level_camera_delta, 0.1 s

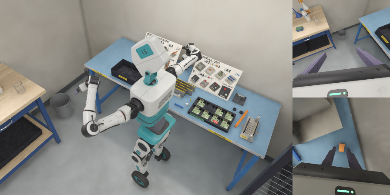R 477 1477 1778, 0 100 0, 88 0 47, 46. L -398 1137 1101, -43 77 48, 74 0 67, 128. Base. Camera 1505, 3 74 67, 100 -4 0

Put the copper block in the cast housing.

R501507500500499500500 L500500500 B500500500
